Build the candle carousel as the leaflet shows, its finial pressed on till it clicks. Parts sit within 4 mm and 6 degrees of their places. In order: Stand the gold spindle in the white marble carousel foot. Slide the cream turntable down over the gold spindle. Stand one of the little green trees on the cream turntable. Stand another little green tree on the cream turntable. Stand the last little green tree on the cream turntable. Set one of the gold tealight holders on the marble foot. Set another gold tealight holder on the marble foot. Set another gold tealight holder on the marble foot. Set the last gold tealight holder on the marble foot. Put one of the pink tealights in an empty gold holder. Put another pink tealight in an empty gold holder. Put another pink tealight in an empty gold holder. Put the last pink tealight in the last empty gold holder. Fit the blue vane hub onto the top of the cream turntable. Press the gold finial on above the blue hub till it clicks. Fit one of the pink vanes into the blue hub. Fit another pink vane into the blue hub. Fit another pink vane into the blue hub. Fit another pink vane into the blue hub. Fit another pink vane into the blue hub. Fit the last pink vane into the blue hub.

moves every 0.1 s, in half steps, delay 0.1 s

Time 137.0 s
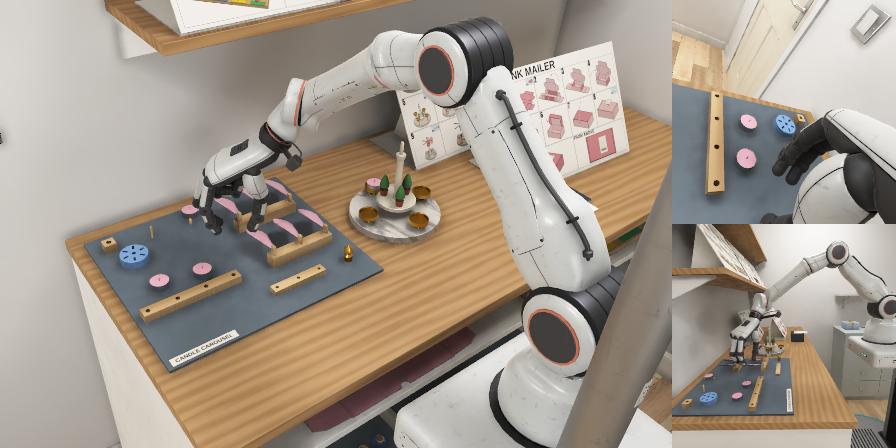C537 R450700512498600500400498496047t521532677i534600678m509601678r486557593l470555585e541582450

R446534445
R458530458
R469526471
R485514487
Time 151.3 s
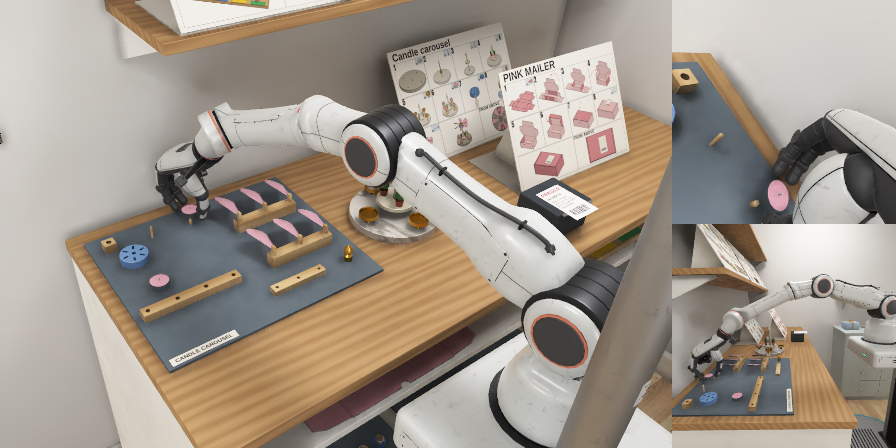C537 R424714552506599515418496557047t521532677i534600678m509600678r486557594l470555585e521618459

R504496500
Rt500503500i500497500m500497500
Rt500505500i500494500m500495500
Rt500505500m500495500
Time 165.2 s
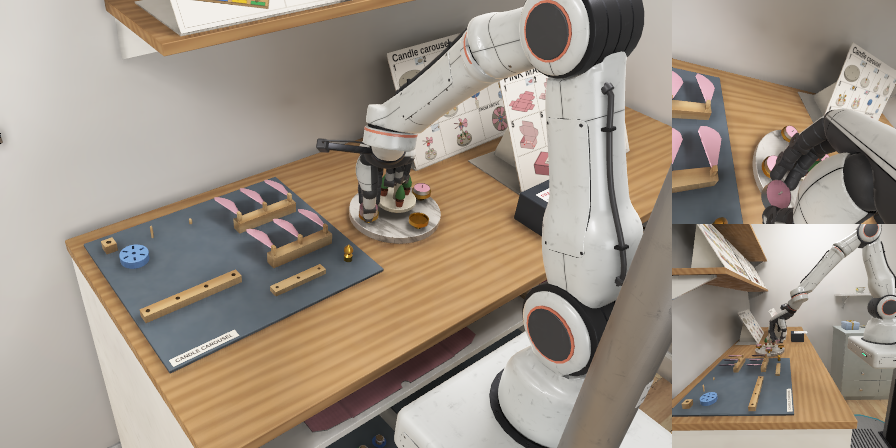C537 R525690528499600502512498599030t521540677i534592678m509592677r486561579l469560572e567559425

R589524552500552498500
R575534549500546496500
R561542546502536496500
R542542536502522496500
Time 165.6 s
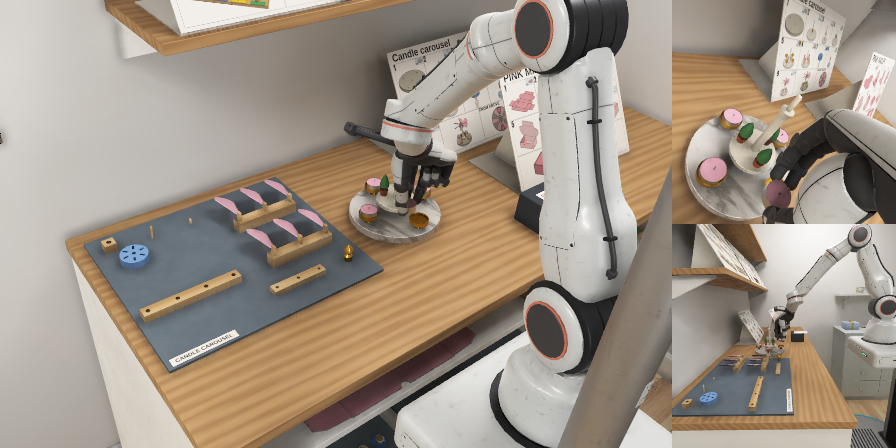C537 R545696538499600502547499588030t521540677i534592678m509592677r486561579l469560572e566562435

R527538528502512498500
R514524517
R505510506
hold
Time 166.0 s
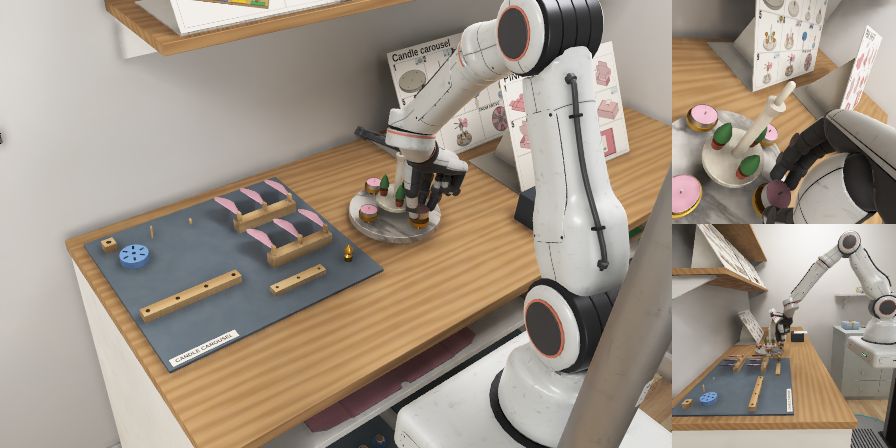C537 R552704545500600502557499582030t521540677i534592678m509592677r486561579l469560572e564567444

hold
R500498500
Rt502511497
hold
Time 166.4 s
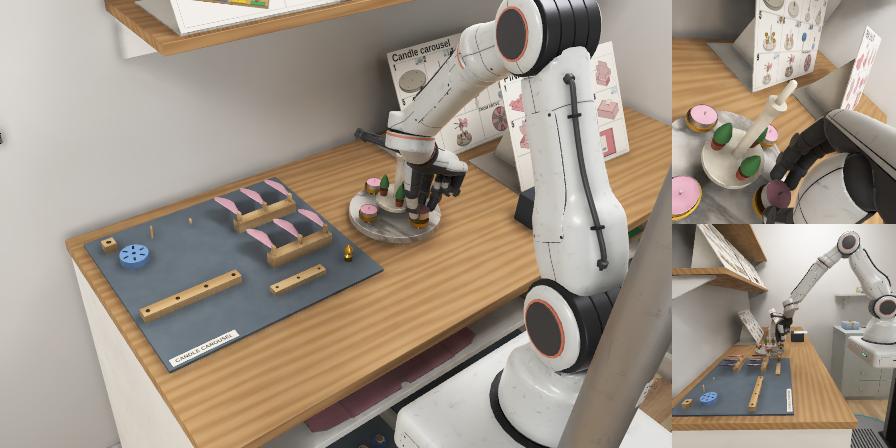C537 R552704545501600503557498582030t521540677i534592678m509592677r486561579l469560572e564568444

R500500498
hold
R500498498
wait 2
R500504496
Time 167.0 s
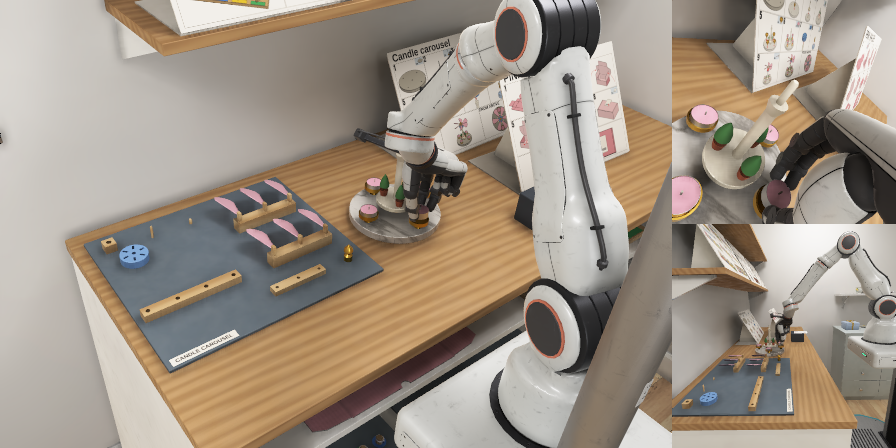C537 R552704545501600503557498582030t522541676i534592678m509592677r486561579l469560572e564568444

R500510496498500502500
R502512496
R502508498
R502506498
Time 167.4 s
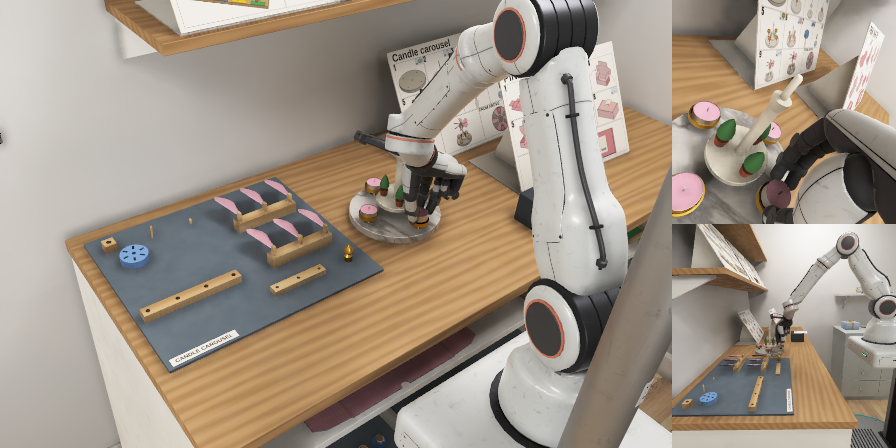C537 R552706544500600502557499582030t522541676i534592678m509592677r486561579l469560572e564569445

R500506498
hold
hold
Rt501508499i499495499m500497500
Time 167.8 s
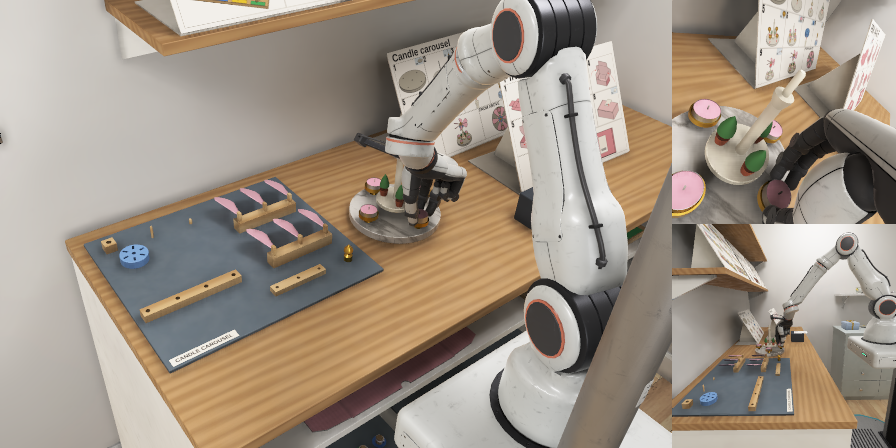C537 R552707544500600502557498582030t522541676i534592678m509592677r486561579l469560572e564569446

R502500498t500503500i500498500m500499500
Rt500499500i500501500m500501500
R502498498i500501500
R500496498t500499500i500502500m500502500
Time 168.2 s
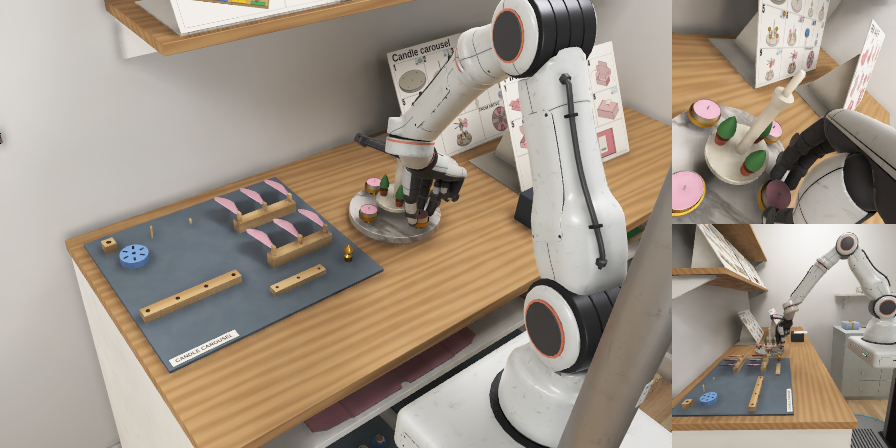C537 R552707544500600502557499582033t522539677i534593678m509592677r486561579l469560572e564569446

R500492498t500498500i500503500m500503500
R500480498t500494500i500507500m500506500r500499502l500499502
R500464496t500489500i500511500m500511501r500500505l500500504
R495446492t500486500i500514500m500516501r500498505l500498505
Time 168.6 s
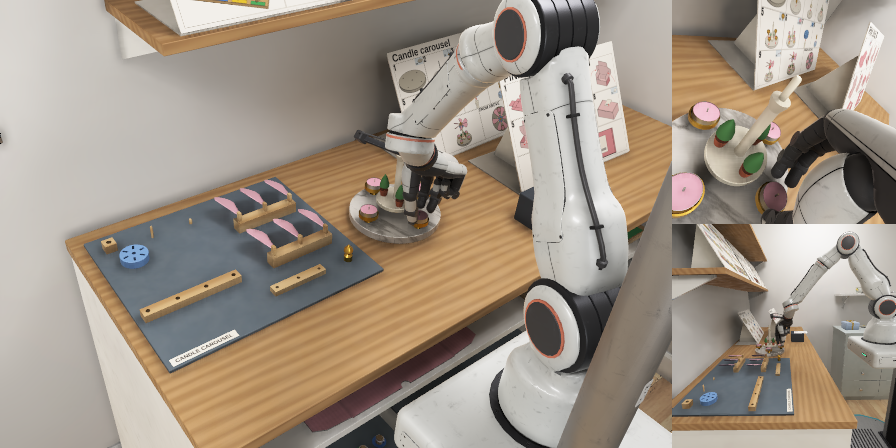C537 R552704544500600502557499582042t522535677i534598678m509598677r486560581l469559574e564568445

R487434487500498500500t500489500m500511501r500497509l501497508
R466434477500494500500m500506500
R442442465500492500500r500501505l501500503
R418458458500488500500r500500503l501500502
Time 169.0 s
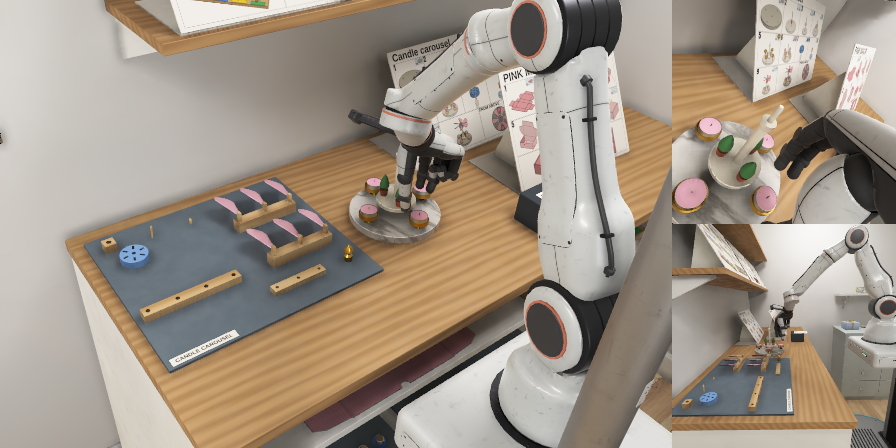C537 R544690540499600503554498584067t521522677i534610678m509611678r486558591l469556582e566562434

R399472454498482500500r500500503l501500502
R391488454498480500500r500499502
R387496457498480500500r500499501l500499501
R388504461498480500500
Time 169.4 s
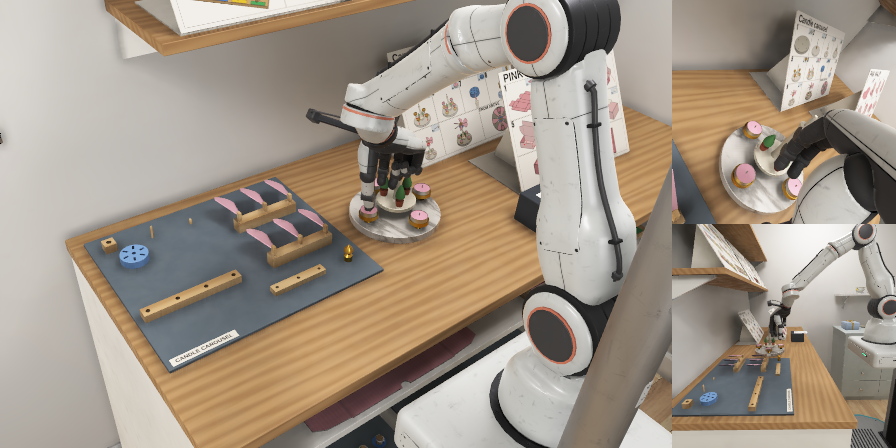C537 R521686530500600503542497591068t521522677i534611678m509611678r486558593l470556584e561561429

R384506465498478502500
R384510469498478502500
R383512471498476502500
R381514471498476502500
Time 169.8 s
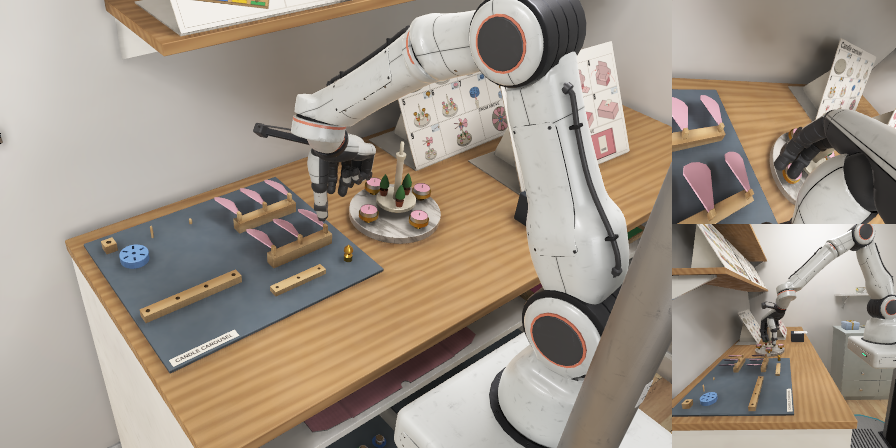C537 R496688524500600502527498596068t522522677i534611678m509611678r486557594l469555584e552564430

R381514473500478502500
R383514477500478502500
R383514479500476502500
R382516481500476502500
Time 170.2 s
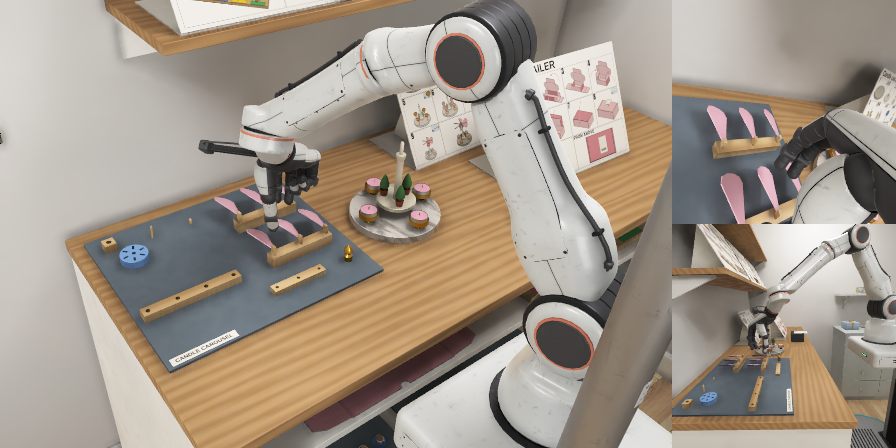C537 R470691519501600502510498599068t522522677i534611678m509611678r486557594l469555584e540571431

R382518481500476504500
R380518484500474504500
R384518485500474502500
R384520485500476502500
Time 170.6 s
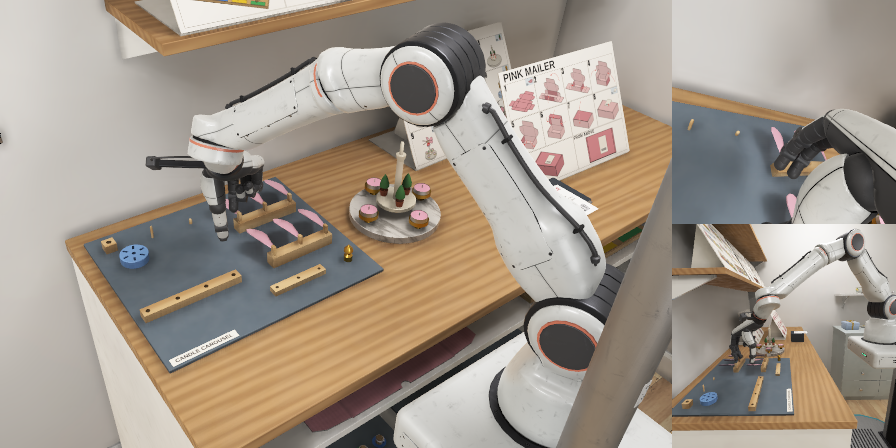C537 R447695516501600502494498600068t522522677i534611678m509611678r486557594l469555584e531578433

R382524487500476504500
R384528489502476504500
R391530491502478504500
R403530489500482504500
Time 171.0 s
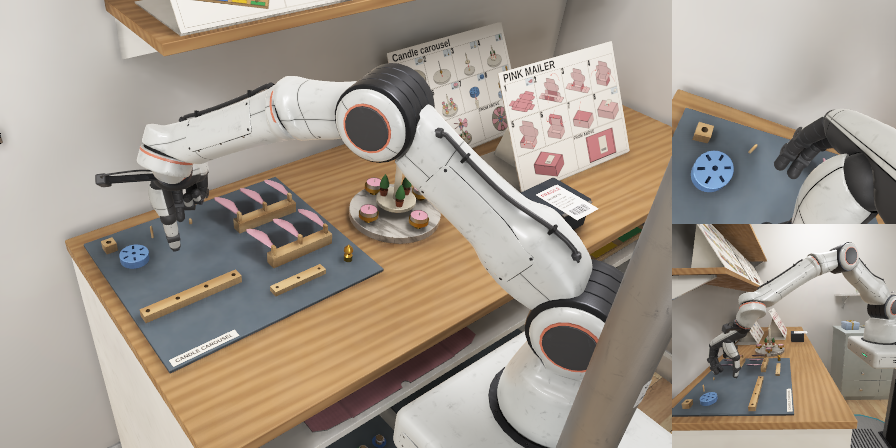C537 R418702513501600502475499597068t522522677i534611678m509611678r486557594l469555584e515597436

R417530490501488506500
R437530492
R457526494502498504500
R480514496
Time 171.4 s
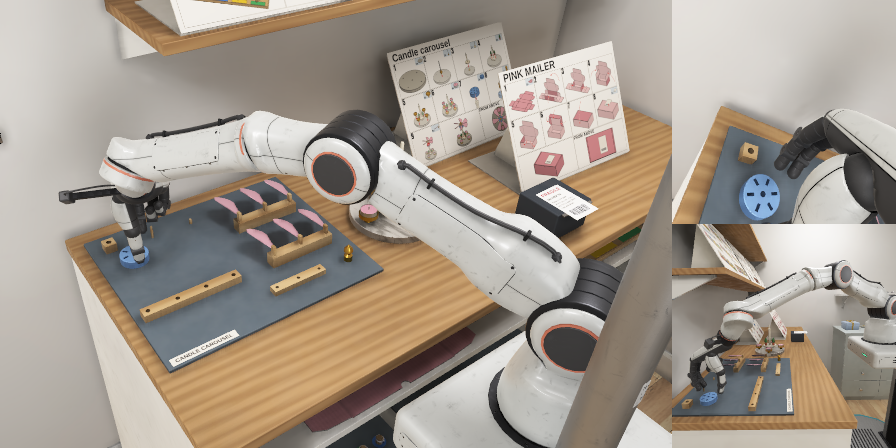C537 R404708511500600502470499595068t522522677i534611678m509611678r486557594l469555584e507612436

R494504499
R502498502
hold
hold
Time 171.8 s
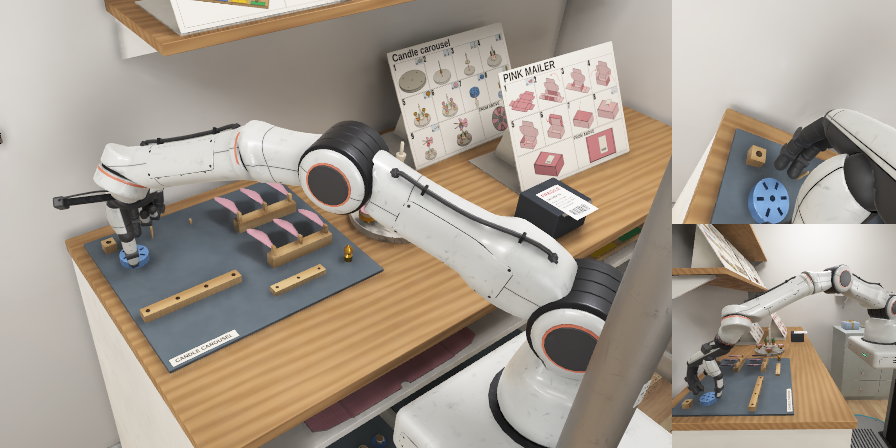C537 R403709511499600502470498595068t522522677i534611678m509611678r486557594l469555584e507613436

hold
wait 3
R504510502
R504524502
R502526500
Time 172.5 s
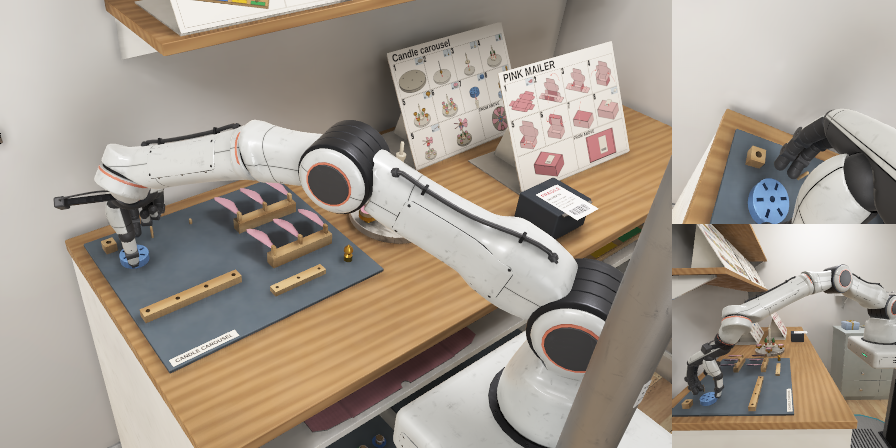C537 R403711512499600502470498595068t522522677i534611678m509611678r486557594l469555584e506614437

R502516500500498502500
R502506498
R504502500
hold
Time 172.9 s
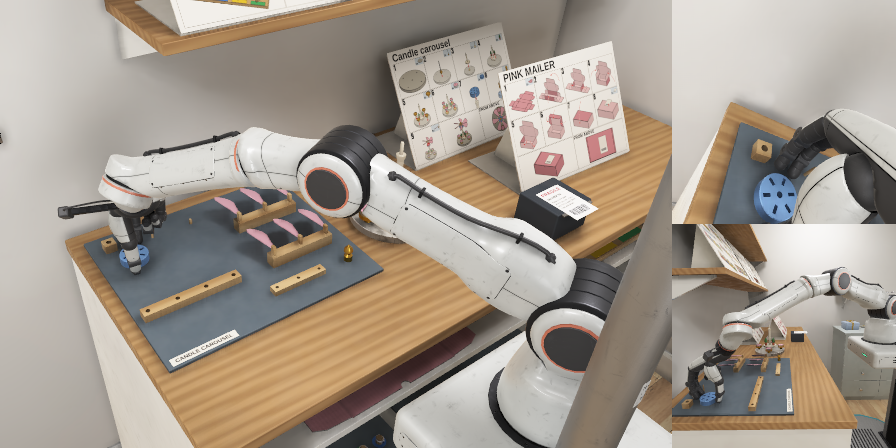C537 R403714512499600502469497595068t522522677i534611678m509611678r486557594l469555584e506615437

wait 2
Rt500503500i500496500m500497500
Rt500506500i500494500m500495500
Ri500494500m500495500
Rt500505500i500494500m500495500
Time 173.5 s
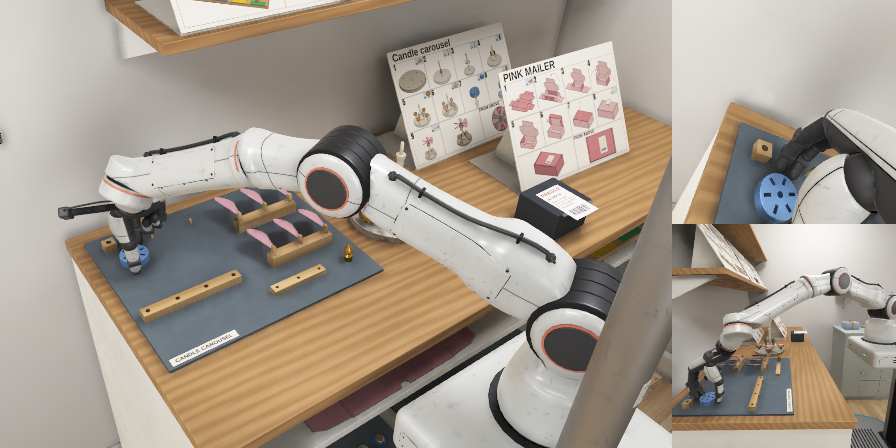C537 R403715512499600502469497595060t522525677i534606678m509607678r486557594l469555584e506615437

Rt500504500i500494500m500495500
Rt500504500i500493500m500495500
Rt500500499i500499500m500495500
Rt500504499i499497499m500499499
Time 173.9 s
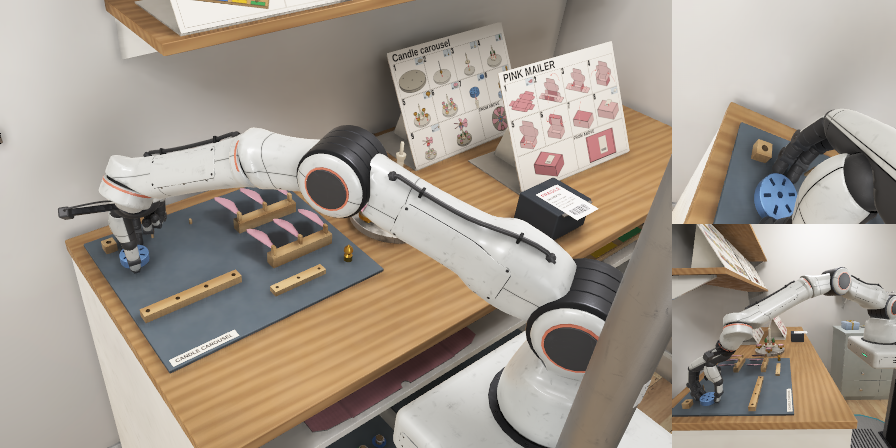C537 R403715512499600502469497595053t522528677i534601679m509603678r486557594l469555584e506615437

Rt500510499i499495499m500498499r500501498l501501498
Rt501515498i499493498m500497498r500500496l501501496
R504494500t501515498m500495499r500500496
R506478499i499491498m500494498r500500496l501501496
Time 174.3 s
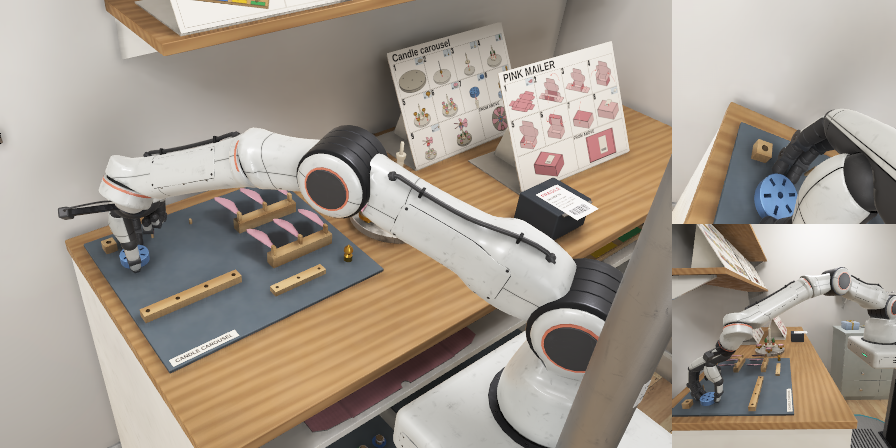C537 R403715512499600502469497595051t521529677i534601678m509602678r486557591l470556581e506615437

R510462503m500494499r500500496l501501497
R531452509r500500496l501501497
R554448517500496500500r500501496l500501497
R577444527500492500500
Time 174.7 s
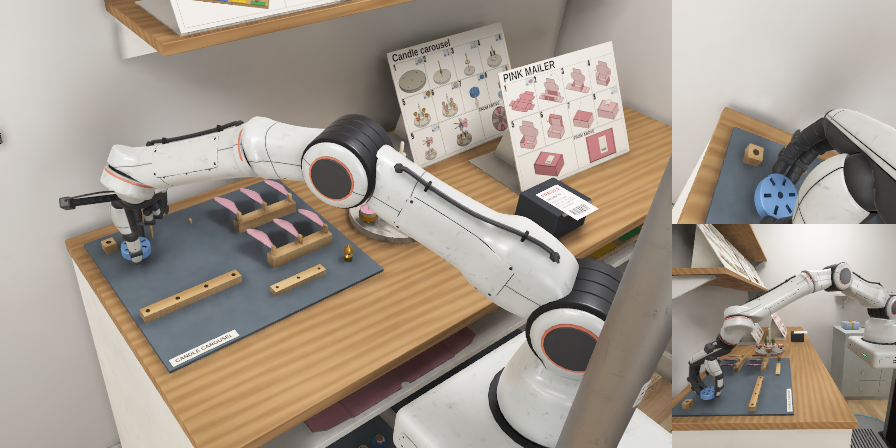C537 R407707513498600503469497595051t521529677i534600678m509601678r486557586l470557577e511604437

R594446533498488500500i499492499r499501496l500501497
R606450536498484498500
R610450536498480498500r499501497l500501497
R612452537498480498500
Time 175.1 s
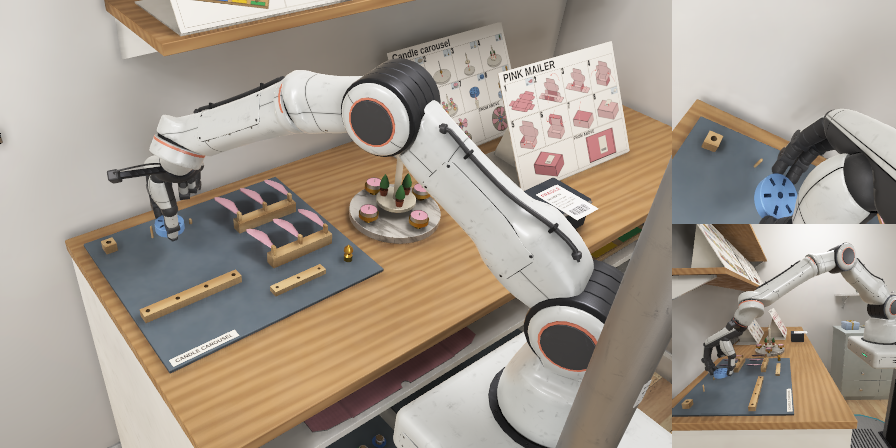C537 R427696520498600503459497591051t521529677i534600678m509601678r486558582l470559574e526585438

R612454539498480500500r500502498
R606460538498480500500
R604462536500482498500
R596466533498484498500
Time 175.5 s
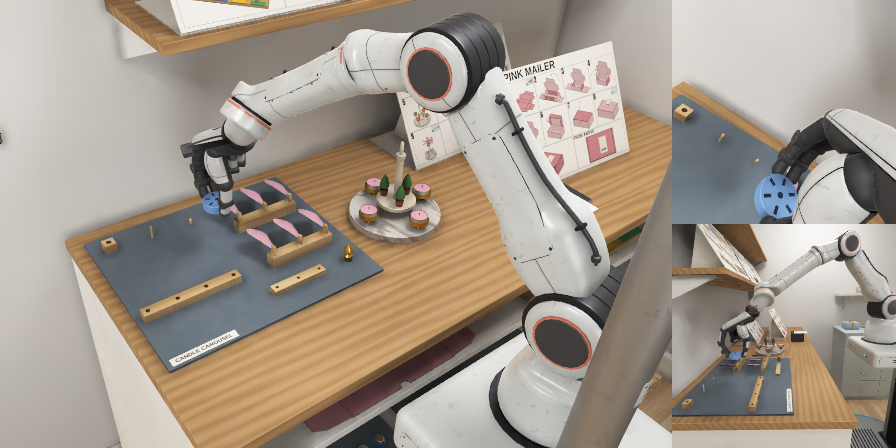C537 R447688527498600503446497584051t521529677i534600678m509601678r486560580l469559572e539575438

R589468531498484498500
R583470530498484498500
R583472530498484500500
R583472528498484500500
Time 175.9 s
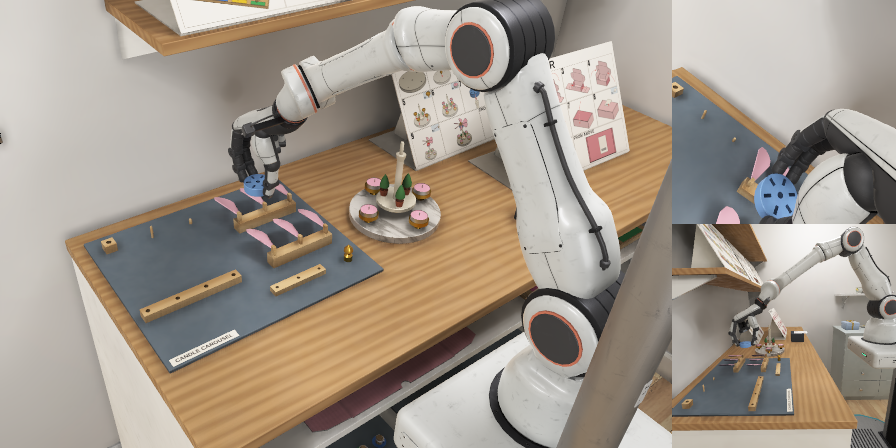C537 R469680534498600502435497576051t521529677i534600678m509601678r486560580l469559572e553568438

R587470532498482500500
R596468535498480498500
R604468538500480500500
R610466540500478500500
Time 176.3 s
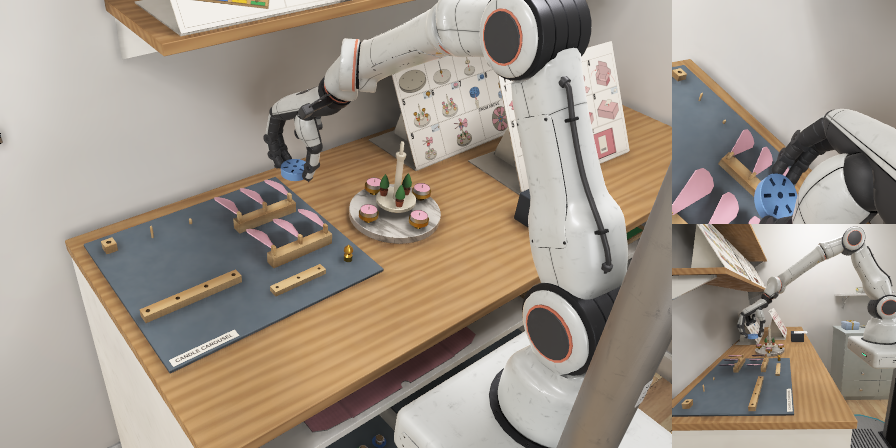C537 R489674541498600502425497566051t521529677i534600678m509601678r486560580l469559572e563565439

R613466541498476500500
R613468541498476498500
R613472541498478498500
R611474542498480498500
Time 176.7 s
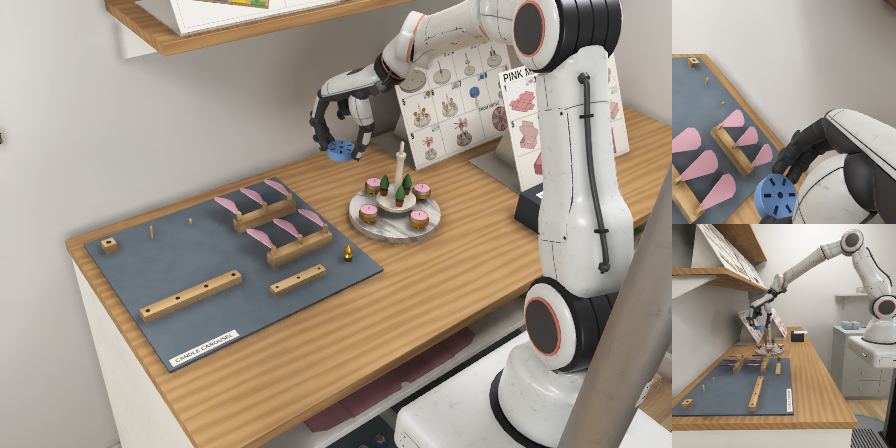C537 R513667550498600503414497552051t521529677i534600678m509601678r486560580l469559572e572566443

R602480538498482498500
R590490535498488498500
R573498529498492498500t502514497r499501499
R554506521
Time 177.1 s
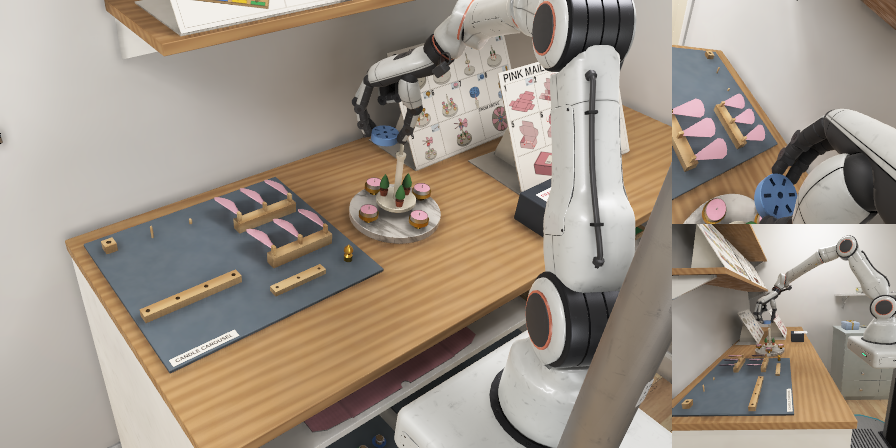C537 R534664558497600502409497542051t521529677i534600678m509601678r486560580l469559572e578569450

R533508513
R515504507
hold
hold
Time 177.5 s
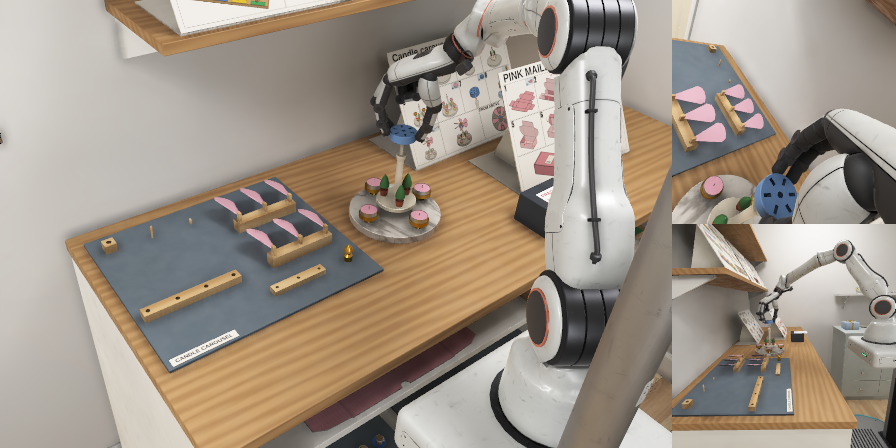C537 R540665561498600501409497540051t522529676i534600679m509601678r485560579l469559572e579571452

R502498496
R502500496
R502506496
R500510496500500502500
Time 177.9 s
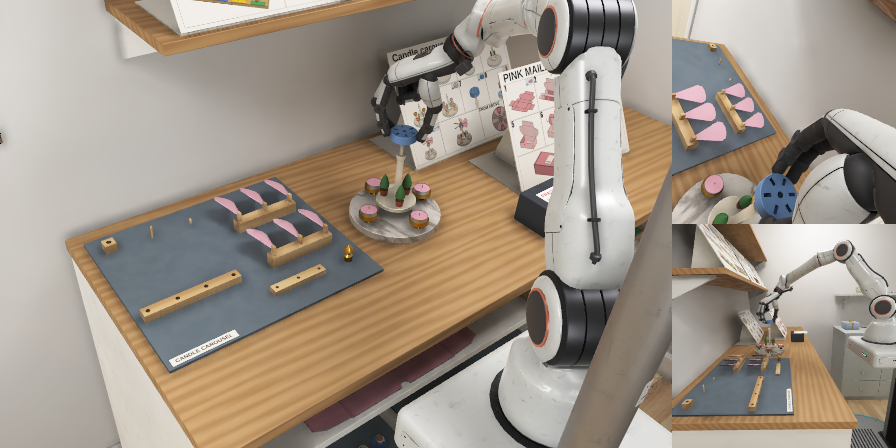C537 R541666560498600501409498541051t522529676i534600679m509601678r485560579l469559572e579571452

R500510496
R500506496
R500504496
R500502498
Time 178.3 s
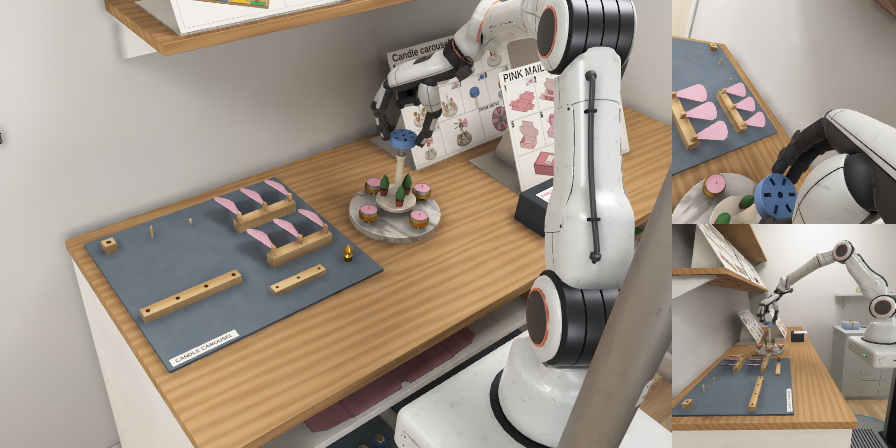C537 R540668560497600501409497541051t522529676i534600679m509601678r485560579l469559572e579571453

hold
R502498498
hold
hold
R500498498
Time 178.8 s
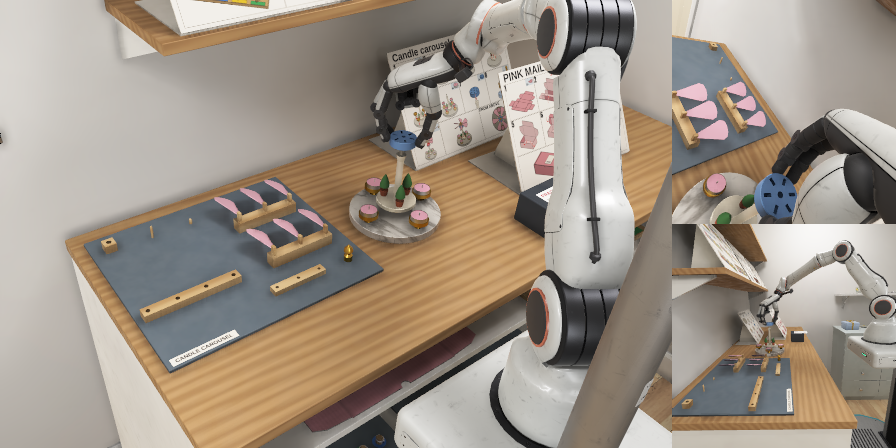C537 R540668560497600501409497541051t522529676i534600679m509601678r485560579l469559572e579571453

hold
R498498496
hold
R500498496
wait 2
R500508496
